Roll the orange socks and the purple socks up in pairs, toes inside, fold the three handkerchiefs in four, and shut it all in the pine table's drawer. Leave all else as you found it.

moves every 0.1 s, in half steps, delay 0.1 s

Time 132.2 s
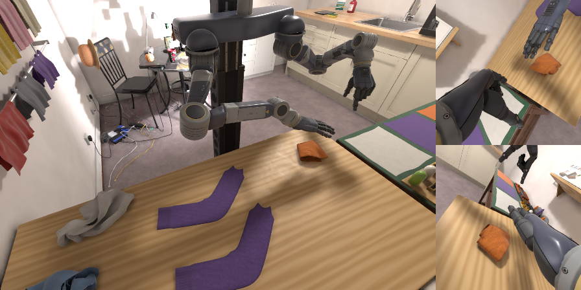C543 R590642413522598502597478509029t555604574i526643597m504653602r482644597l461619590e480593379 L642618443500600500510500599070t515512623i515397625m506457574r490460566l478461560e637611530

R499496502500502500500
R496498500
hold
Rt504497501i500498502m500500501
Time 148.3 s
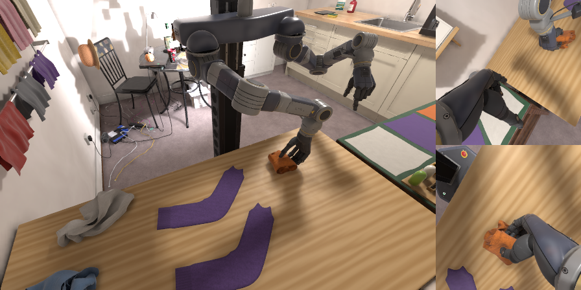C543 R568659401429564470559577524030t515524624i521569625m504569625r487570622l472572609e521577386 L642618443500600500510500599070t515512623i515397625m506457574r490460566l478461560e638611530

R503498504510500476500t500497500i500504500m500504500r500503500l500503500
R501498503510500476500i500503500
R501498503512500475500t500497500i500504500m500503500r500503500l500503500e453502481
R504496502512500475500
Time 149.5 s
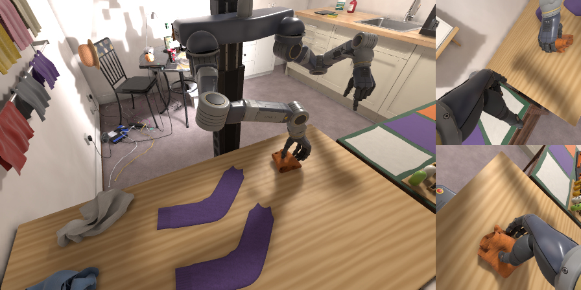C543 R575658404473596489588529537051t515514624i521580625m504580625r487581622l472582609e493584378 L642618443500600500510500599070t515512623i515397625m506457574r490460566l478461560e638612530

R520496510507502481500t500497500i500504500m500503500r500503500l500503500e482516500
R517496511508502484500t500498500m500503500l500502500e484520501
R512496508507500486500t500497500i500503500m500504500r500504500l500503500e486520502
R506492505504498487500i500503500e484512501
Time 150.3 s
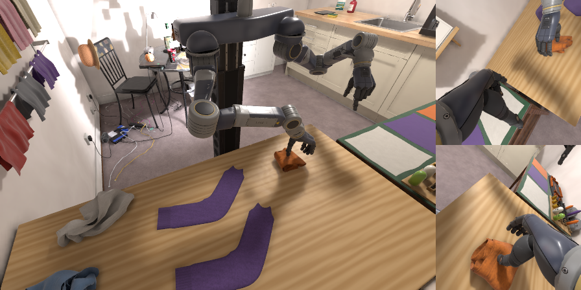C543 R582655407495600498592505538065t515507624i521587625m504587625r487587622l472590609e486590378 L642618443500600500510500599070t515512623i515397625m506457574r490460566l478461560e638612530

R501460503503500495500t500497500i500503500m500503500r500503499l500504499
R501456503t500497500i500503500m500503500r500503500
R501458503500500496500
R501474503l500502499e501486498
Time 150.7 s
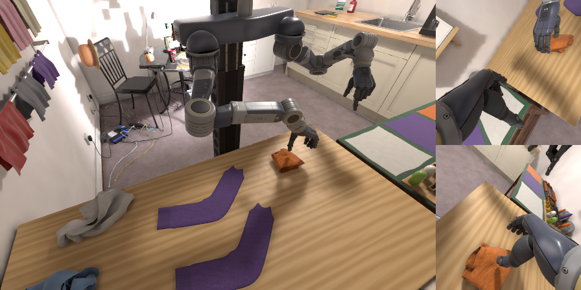C543 R583646407499600500592501538072t515503624i521591625m504591625r487591621l473592608e485588378 L642618443500600500510500599070t515512623i515397625m506457574r490460566l478461560e638612530

hold
hold
hold
Rl500499501
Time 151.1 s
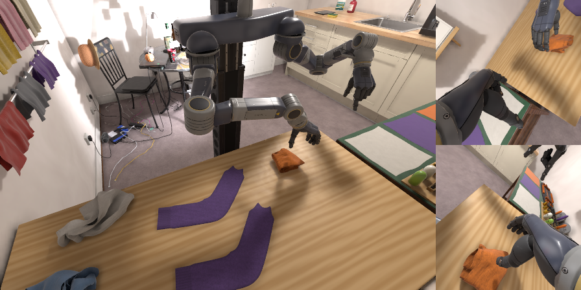C543 R583643407500600500592500538074t515502624i521592625m504592625r487592622l473594607e484586377 L642618443500600500510500599070t515512623i515397625m506457574r490460566l478461560e638612530

B500499500
Rl500500501 B500493499
B501482499
B501469498
B501457497
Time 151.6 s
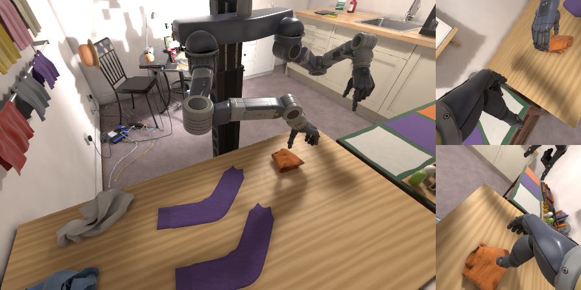C543 R581643406500600499592500538074t515502624i521592625m504592625r487592622l473593608e481586376 L640618442499600500510500599070t515512623i515397625m506457574r490460566l478461560e635612528

B501447495
B502441495
R497498501 B502438495
B502438495
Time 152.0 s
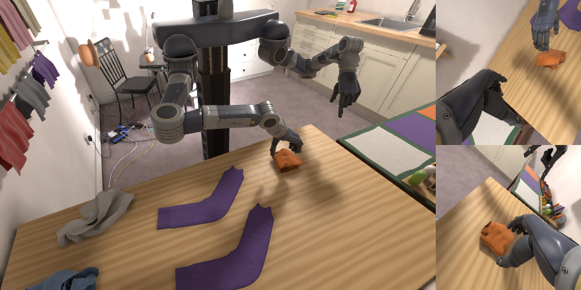C543 R559643395500600500593500537074t515502624i521592625m504592625r487592622l473592608e460586366 L618617430500600500512500599070t515512623i515397625m506457574r490460566l478461560e616611517

B502441495
B502446496
B501454497
B501464497
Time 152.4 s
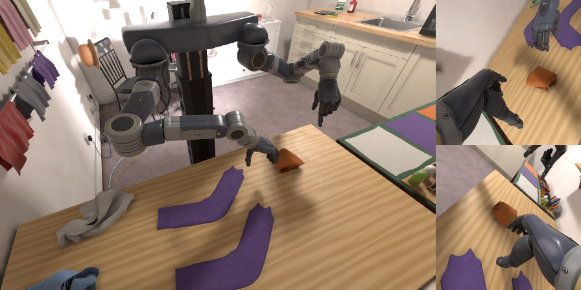C543 R534643382500600500593500536074t515502624i521592625m504592625r487592622l473592608e435586355 L594617416500600500513500599070t515512623i515397625m506457574r490460566l478461560e593612504

B501475498
B501488499
hold
hold
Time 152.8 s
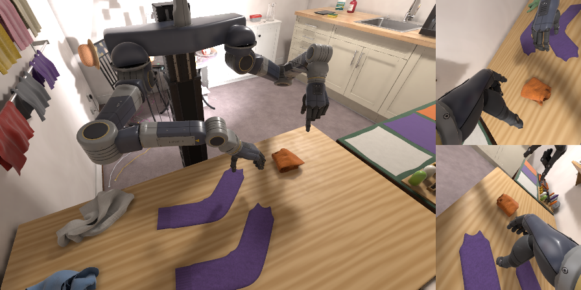C543 R522643376501600500594499535074t515502624i521592625m504592625r487592622l473592608e424586350 L582617410500600500513500599070t515512623i515397625m506457574r490460566l478461560e582612498

hold
hold
hold
hold
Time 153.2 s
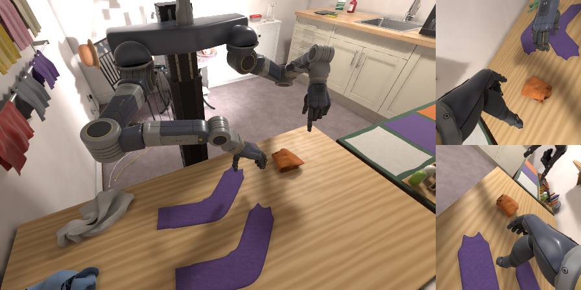C543 R524643377500600500594500535074t515502624i521592625m504592625r487592622l473592608e424586350 L584618411500600500513500599070t515512623i515397625m506457574r490460566l478461560e583612498

Li501497499m500500507r500500502
Li503497499m499492527r500502516l501503508
Li505497499m498466545r498483545l500497531
Li505497499m498444542r496454553l496469547
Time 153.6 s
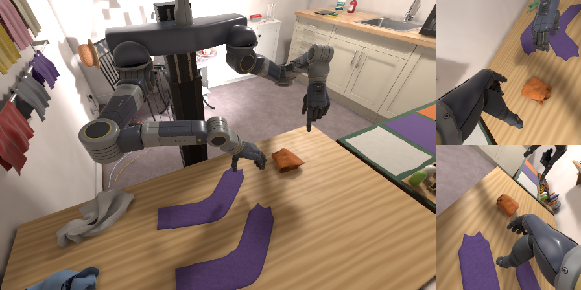C543 R524643377500600500594500535074t515502624i521592625m504592625r487592622l473592608e424586350 L584618411500600500514500599070t515512623i516397625m506457584r490461570l479462561e583612498

Li503496499m499451523r498439537l491439535
Lm500468505r500453512l491443513
Lm500486499l499466496
Lr500488498l501487494
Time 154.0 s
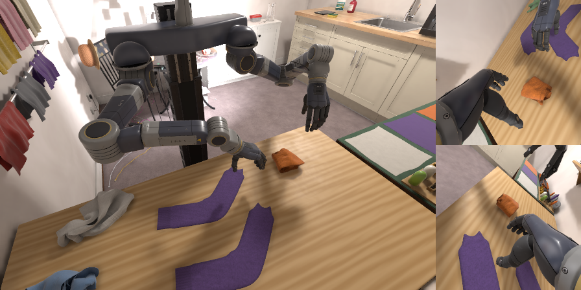C543 R524643377500600500594500535074t515502624i521592625m504592625r487592622l473592608e424586350 L584618411500600500513500599096t515512623i521396625m504401626r487405624l471409609e583612498

R491498491t501502500r500498500l499500500 L491502491t500499500i500501500m499500500r500495499l502495497
R466496458500504500500t501507500i500497500m500498500 L474508462500504500500t500495501i500503501m500503500
R443494428501508498500t500503500i500496500m500496500r500497500l500499500 L456516432500508500500i500504501m500505500r500503500l500501500
R435496416501510498500t500505500i500497500m500498500e429508512 L451518420498508499500
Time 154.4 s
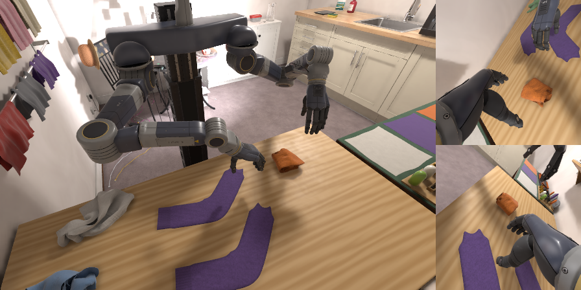C543 R521643373500600499594500534072t515504624i521591625m504591625r487591622l472591609e420587351 L582619407500600500515500599096t515511623i521396625m504396625r488395622l473399604e584612495

R439496417501510498500t500501500m500499500r501500500l500500499e437502513 L451520425498508499500t500496500i500505500m500504500r500504500l499501501
R443494423500510500500t500502500i500499500m500499500r500497500l499501500e445506515 L453520430498508499500t500493501i500503500m500501500r500504500
R445496427500510500500t500506500i500496500m500498500r500495500l499500499e454506514 L456520432497508501500t500498500i500501500m500501500r500502500l500501501
R447498428500508500500t500501500m500496500r500496500e458504514 L457520434497510501500t500497500i500501500m500501500r500504500l500502501
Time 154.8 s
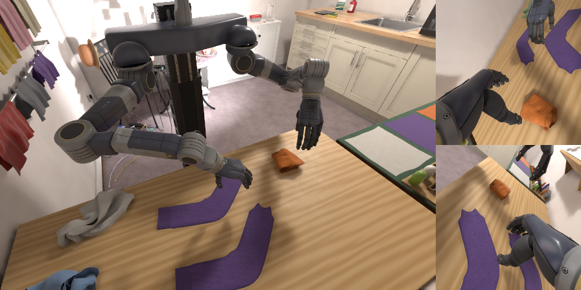C543 R507642355501600500596499527065t515508624i521588625m504589625r488589622l473587610e405589354 L571623390500600500521500598088t515504624i521402625m504400625r488400622l472402606e589612481

R449498428500508500500t500504500i500498500m500499500r500496500l500498499 L458522437498510499500t500494501i500504501m500503501r500506500l500504502
R452498432501510498500t499500500i500499500m500499500r500499500 L459522440498508499500t500496500i500505500m500505500r500503500l500502501
R455498435501510498500t500502500i500496500m500495500r500496500l500497500 L460522442497508501500t500495500i500504500m500505500r500504500l500504502e501500445
R456498436498510499500 L463522446497508501500i500503500m500504500r500504500e499498449
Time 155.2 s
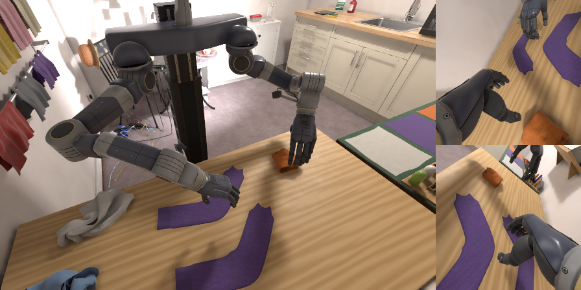C543 R496642339502600501598497520059t515512624i521585625m504586625r487584622l473586609e397591357 L562628376500600499528501596080t515499625i521405626m504403626r488405622l472405607e590612467

R459498440498508499500t500503500i500495500m500495500r500496500l500496500 L466522449498508499500t500496500i500504500m500505500l500504501
R464498444500508500500t500502500i500499500m500500499r500497500 L466522454496508498500t500497500m500505500r500504500l500503501
R468498446500510500500t500507500i500497500m500499500r500496500l500496500e501496498 L467522456497508501500t500496500i500503500m500505500r500504500l500504501
R471498447500510500500t500503500i500497500m500496500e501494498 L470524460497508501500t500496500i500504500m500505500r500504500
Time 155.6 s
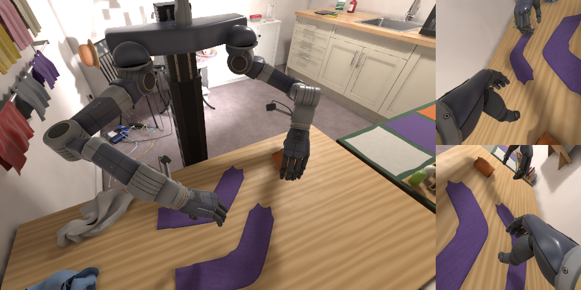C543 R487642325503600500599497513052t515514624i521580625m504581625r487580622l473581609e394592359 L554634364499600498534502594070t515495625i521410626m504409625r488409622l472410609e589612457

R472500450500508500500t500503500m500498500r500497500l500497500e505500498 L470524464498508499500t500496500m500505500r500504500l500505500
R476502452500506500500t500499500i500499500r500499500e511502496 L471524467t500496500i500503500m500505500r500504500
R479506453500506500500i500499500m500498500r500497500l500497500e517502492 L473526468t500496500i500508500m500505500r500504500l500504500
R480510452t500504500i500498500m500499500e521506492 L472526470t500496500i500504500m500505500r500505500l500503500
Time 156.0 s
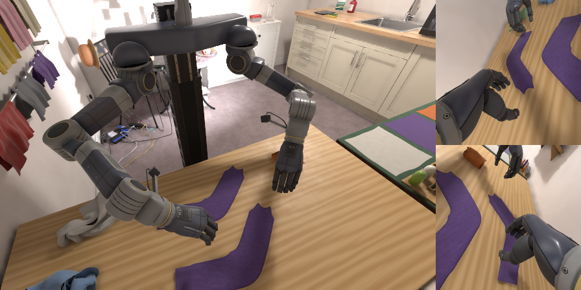C543 R481642314503600501600496507046t515517624i521577625m504579625r487577622l472578609e395591358 L548639355499600497539503592061t515490625i521413626m504415625r488415622l472416609e587613448

R480516452498504499500i500495500m500496500r500496500l500497500e524510491 L472526470t500496500i500508500m500505500r500505500l500505500
R482522452m500496500e526508492 L472528470t500496500m500505500r500505500
R483524455500504500500t500504500i500495500m500496500r500497500l500497500 L473528472t500496500i500505500m500505500r499505500l500505500
R484524458499504502500m500496500 L476528476t500496500i500505500m500505500r499505500
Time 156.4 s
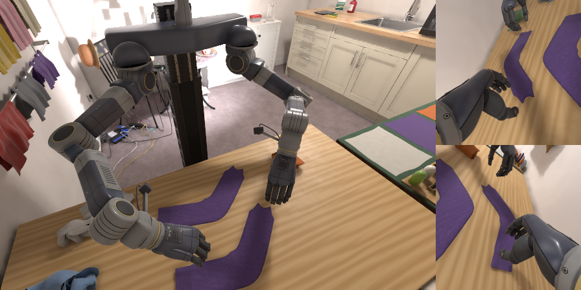C543 R477646303504600500600496504039t515521624i521573625m504575625r488573622l472575609e399593357 L541645348499600497539503592049t515486625i521422626m504421625r488420622l472421609e584614442

R486526463497504501500t500503500i500497500m500496500r500497500l500497500 L479528479t500496500i500506500m500505500r500505500l500505500
R490528469498504499500t500499500i500499500m500499500 L482526481t500496500i500506500m500505500r500506500l500504500
R491528476500504500500t500504499i500497499r500497500l500497500 L485526484t500496500i500506500m500505500r500506500l500505500
R494526484500504500500t500503500i500498500m500496500 L489526491t500495500m500505500r500505500l500504500
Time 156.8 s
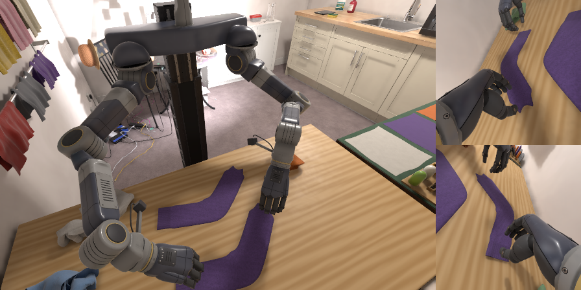C543 R474652294504600500600496501032t515523624i521570625m504571625r488570622l472572609e405595355 L537652343499600497538503592038t515481625i521428626m504428625r487427622l472426609e580616437

R497524492t500503500m500499500 L495526498t500495500
R498522499t500506499i500497500m500498500 L497524501t500495500
R499522502t500499500i501500500m500501500 L499524502t500496499i500503499
R501522503t500503500i500498500m500499500 L499524502t500498500i500501500e497506501
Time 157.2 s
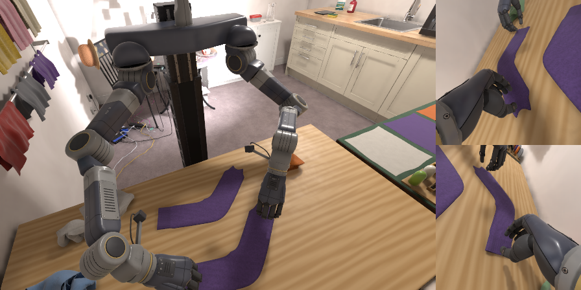C543 R473658291504600500600496499026t515527624i521567625m504570625r488568622l472570609e409598355 L535658341499600497539503592028t515476625i521432626m504433625r487432622l472430609e578619437

R501524503t500497501i500501500m500501500 L499524502e499504502
R501524503t500503500i500498500m500499500 L501522503
R499518502t500498500i500501500m500498500 L501520503
R499508502
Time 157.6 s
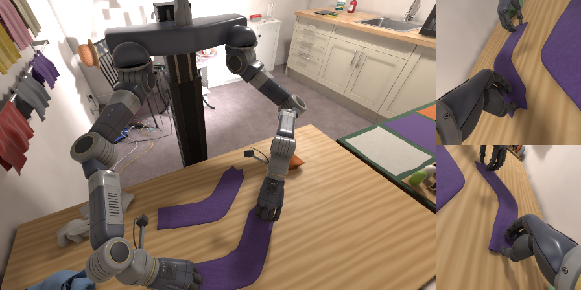C543 R473663291504600500600496499025t515528624i521566625m504570625r488568622l472570609e411601355 L535663341499600497538503592026t515474625i521433626m504433625r487432622l472430609e577621437

hold
hold
R501502503t499499501i500499500m500499500r500498500l500498500 L498502499t500499500i500501500m500502500r500502500l501502500
R503502503t500501500r500495500l500495500 L499502497t500496499i500503499m500501500r500507500l501507500
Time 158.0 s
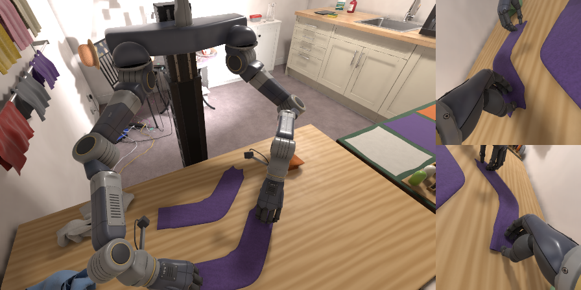C543 R473664291504600500600496499025t516528624i521567625m504568625r488568622l472570609e411601355 L535664341499600497538503592025t515473625i521433626m504433625r487432622l472430609e577621438

R505502502t500505499i500497499m500499500r500495500l500495500 L497502497t501491498i500505499m500502499
R505502502t501511497i500494498m500497499r500496500l500496500 L497502497t501488497i500507498m500503499r500505500l500505500
R505502502i500495499 L499500497
L499500497r500502500l500502500
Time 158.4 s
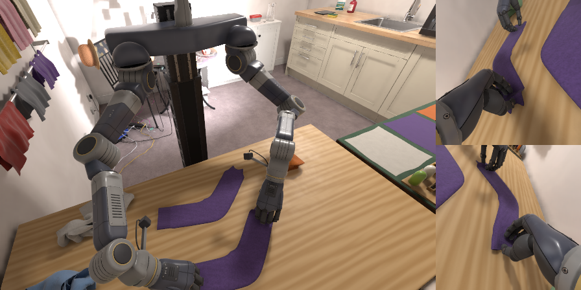C543 R474665291504600500600496499015t516534622i521563624m504565624r488563622l472564609e412601355 L534665340499600497538503592011t516464622i521439624m504436624r487439622l473437609e576621437

R503498503i500498500r500499500l500499500 Lt500497500i500502500m500501500
R503498503t500502500m500499500r500498500l500498500 L500498500t500498500i500502500
R505498504i500498500 L500500500t500498500m500501500r500502500l500501500
Rt500502500m500498500r500498500 L498500499t500498499i500502500m500502500l500502500
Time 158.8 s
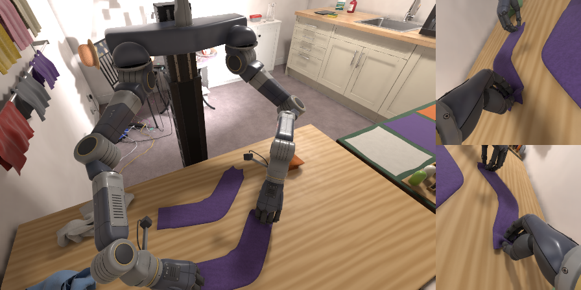C543 R474665291504600500600496499009t516538622i521560624m504564624r488561622l472563609e412601355 L534665339499600497538503592005t516460622i521442624m504438624r487440622l473438609e576621436

R501500503t500502500i500498500l501499500 Lt500497499i500502500r500502500
Rt500502500r500498500l501498500 Li500502500l500502500
Rt500502500i500498500m500498501 Lm500501500r500501500
Rt500502499m500498500r500498500l500498500 Li500502499r500501500l500501500
Rt500502499i500497499 Lm500501500r500501500l500501500
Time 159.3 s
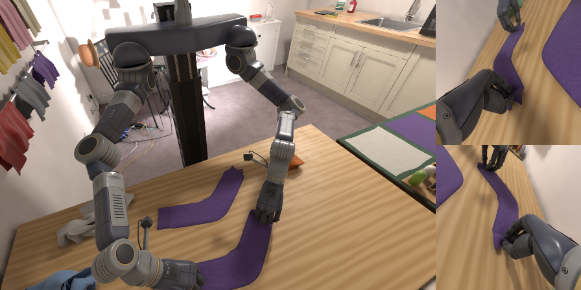C543 R475665291504600500600496499005t516540622i521559624m504562624r488559622l473561609e413601355 L534665339499600497538503592003t516459621i521443624m504440624r487443622l472441609e576621436

R501498503t500503500m500498500r500498500l500498500 Li500503499
hold
L499500502t500497500r500501500
Ri500497500m500499500r500499500l500499500
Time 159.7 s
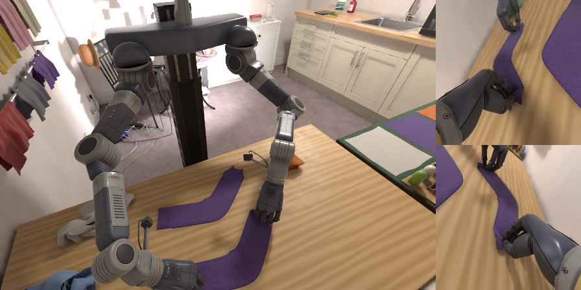C543 R475665291504600500600496499001t516542622i521557624m504560624r488557622l473559609e413601355 L534665339499600497538503592002t516459622i521443624m504441624r487443622l472442609e576621436

Rt500502499m500498500r500499500l500499500 Lm500501500l500501500
Rt500503499r500498500l500498500 Lt500496499r500501500
Ri499496499 Li500503499m500502500
Rm500498500 Lr500501500l500501500
Rt500504499r500499500l500499500 Li500504499
Ri500496499 Lr500501500l500501500
Rr500499500
Rt501505499i500495499l500499500
Rm500499499r500499500 Lt500496498m500501500
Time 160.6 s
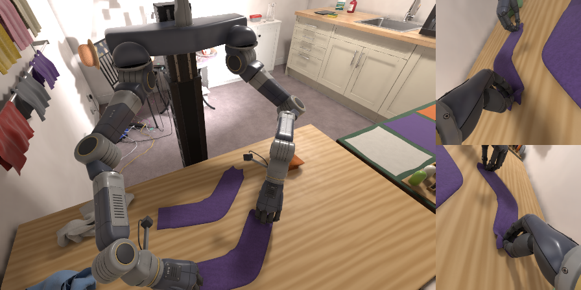C543 R475665291504600500600496499000t515542623i521556625m504557625r488553622l472555609e413601355 L534665339499600497538503592000t516459622i521444624m504442624r487446622l472444609e576621436

R501500503m500498499
R503500503t501506498i500494498r500498500l500499500
hold
Rm500499500 Lt501496499
Rl500499500
hold
R500496504e506492501 L499496502e496492498
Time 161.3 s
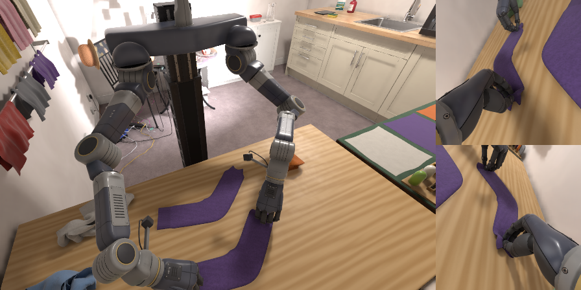C543 R475665291504600500600496499000t516542623i521556625m504555624r488551622l472554609e413601355 L534665339499600497538503592000t516458622i521444624m504443624r487446622l472444609e576621436

R500482504 L499482502e501486498
R498468505 L498468504i499504499r500501500l500501500
R496462509 L499462508
R495460511 L498462510
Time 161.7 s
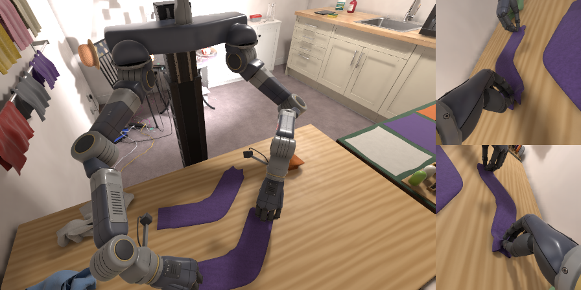C543 R475660291504600500600496499000t516542623i521556625m504555624r488551622l472553609e411599355 L534660339499600497539503592000t515458622i521444624m504443624r487446622l472444609e576619436

R495466511 L495464511t501495499i500505499
R494472513 L495470511
R493478515 L496478514
R494484517 L495484515t501494498i500505498m500501500r500501500l500501500
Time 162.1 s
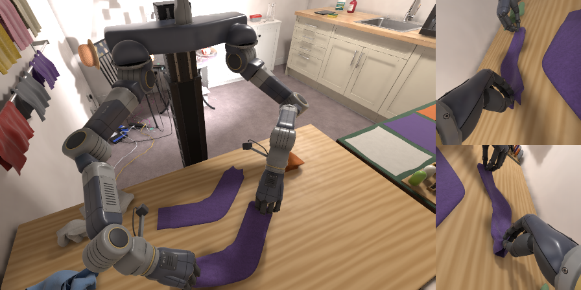C543 R474654294504600500600496499000t516542623i521556625m504555624r488551622l472553609e406597356 L533654341499600497538503592000t515458623i521444625m504443624r487447622l472445609e578617436

R493490521500502500500 L494490519i500506498
R489492524 L489494524
R486494531e468498512 L486496531499502502500m500501500e504504515
R483496538 L483498536e506504520
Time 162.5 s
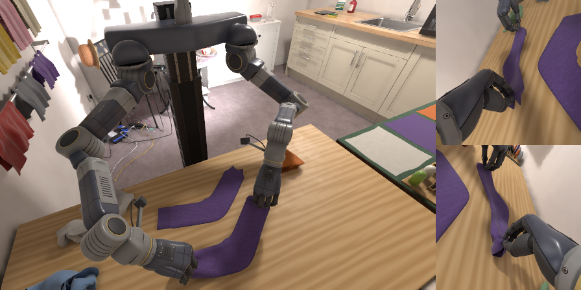C543 R472652298504600500600496498000t516542623i521556625m504555624r488551622l472553609e401597358 L531652346499600497539503592000t515458623i522444625m504444624r487448622l472446609e579617438

R480496544500502500500 L482498540500502500500r500501500
R478498549 L482496545i499506498m500501500
R477496551 L478496547l500501500
R476496553 L477498551
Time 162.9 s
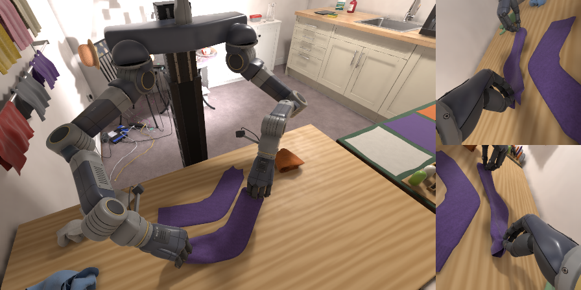C543 R468651308504600500600496497000t516542623i521556625m504555624r488551622l472553609e391598363 L527651355499600496540504592000t515458623i521444625m504445624r487448622l472446609e580619443

R475498555e455500532 L479498552502502501500
R475498555500502500500 L477498551t501493498
R474498552 L478498549
R477498551 L478498549500502500500e499510526
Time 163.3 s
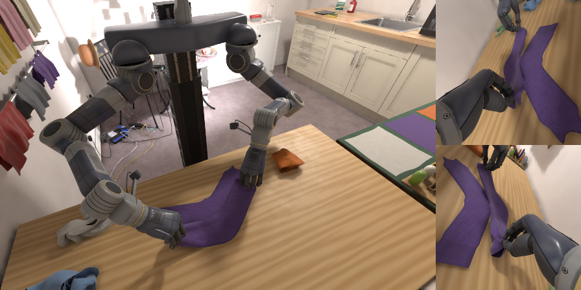C543 R462651319504600499600496496000t516542623i521556625m504555624r488551622l472553609e381598370 L522651365499600497541503591000t515458623i521444625m504445624r487449622l472447609e579623449

R478498549502500501500 L481498546m500501500e499506526
R480498544502502501500 L483500543r500501500e498508523
R483498538 L485500537i499507498
R485500533 L486500531500502500500l501501500
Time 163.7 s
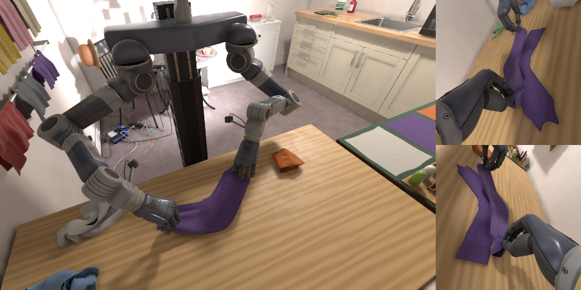C543 R458651329504600500600496495000t516542623i521556625m504555624r488551622l472553609e373599378 L518651375499600497541504591000t515458623i521444625m504445625r487449622l472447609e579625455

R488504527 L488504525
R490508526 L492510523
R492514523500502500500e488502517 L493514521t501492497m500501499
R491520520 L492518518500502500500
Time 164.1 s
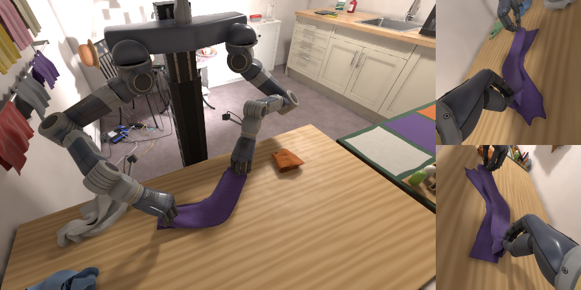C543 R455652335504600500600496495000t516542623i521556625m504555624r488551622l472553609e370601383 L516652380499600497542504591000t515458623i520444626m504445624r487450622l473448609e578627460

R492520518 L493522516i500507498
R495520515 L493522515m500501500
R496518514 L496518514
R495516511 L497516512
